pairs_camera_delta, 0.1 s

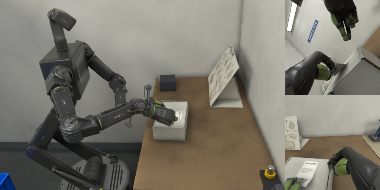R 141 115 1292, 33 36 87, 92 11 -39, 0, tips 15 41 124, 24 50 125, 6 50 125, -10 41 61, -21 40 55. L 110 87 1423, 85 29 44, -51 64 57, 0, tips 15 -44 123, 23 -55 125, 6 -55 125, -10 -43 56, -22 -42 51. Base. Camera 884, -11 -87 -48

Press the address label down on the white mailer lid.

R: position x=+5 y=-4 z=+10 rotation rx=-0.7 ry=-0.3 rz=-0.4 thumb thumb_x=+0 thumb_y=+3 thumb_z=-1 index index_x=-1 index_y=-2 index_z=-1 middle middle_x=+0 middle_y=-1 middle_z=-1 ring ring_x=+0 ring_y=-1 ring_z=+0 little little_x=+1 little_y=+0 little_z=+1 | L: position x=-1 y=+0 z=+0 rotation rx=+0.1 ry=+0.0 rz=+0.1 thumb thumb_x=+2 thumb_y=-16 thumb_z=-7 index index_x=-1 index_y=+10 index_z=-4 middle middle_x=-1 middle_y=+9 middle_z=-5 ring ring_x=+0 ring_y=+0 ring_z=+0 little little_x=+0 little_y=+0 little_z=+1 | base forward=+0 left=+0 turn_left=+0.0
